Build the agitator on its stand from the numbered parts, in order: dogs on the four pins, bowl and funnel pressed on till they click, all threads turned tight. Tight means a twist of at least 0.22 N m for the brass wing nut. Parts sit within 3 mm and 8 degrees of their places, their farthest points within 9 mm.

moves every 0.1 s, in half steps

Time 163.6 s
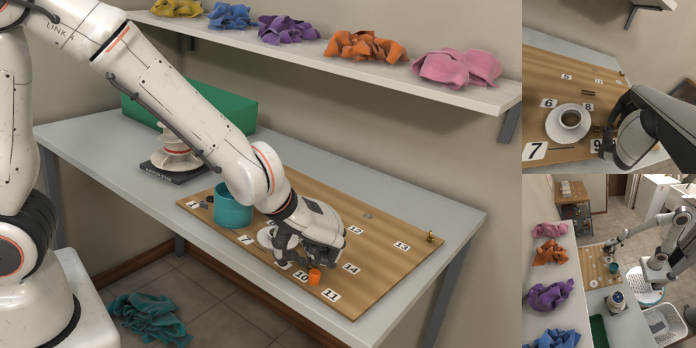C526 R537635434499598519595495532008t524546655i525588657m509562605r486557594l469555584e427511393

hold
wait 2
Rt500503500i500497500
Rt500506500i500494500
Rt500505500
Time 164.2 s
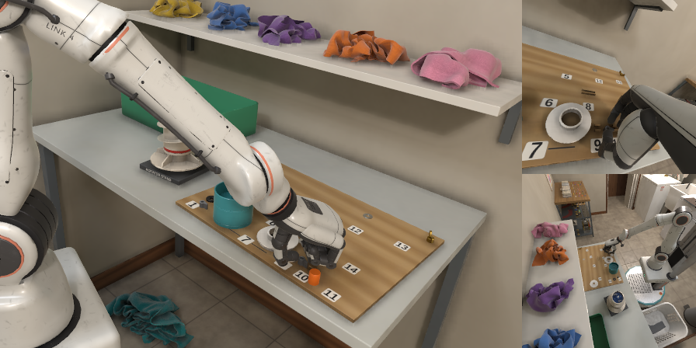C526 R537635434499598519595495532004t524548655i525585657m509562605r486557594l469555584e427511393

Rt500503500i500494499
Rt500502500i501494499
Rt500503500i501494500
Rt500503500i500495500
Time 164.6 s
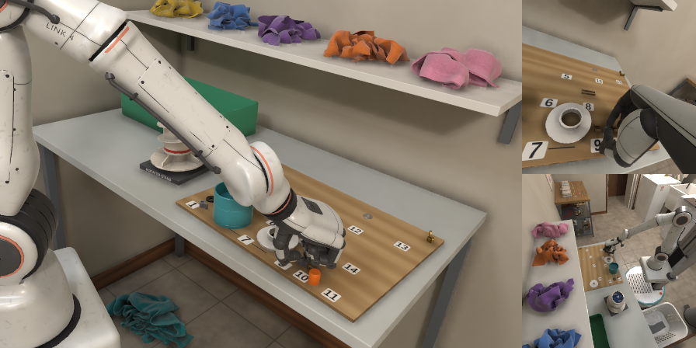C526 R537635434499598519595495532000t524552655i526579657m509561605r486557594l469555584e427511393

Rt500501499i500499499r500500499
Rt501503498i501497497m500500496r500500496l501501497
Rt501503497l501501496
Rt501505498i501495498m500500495r500500496
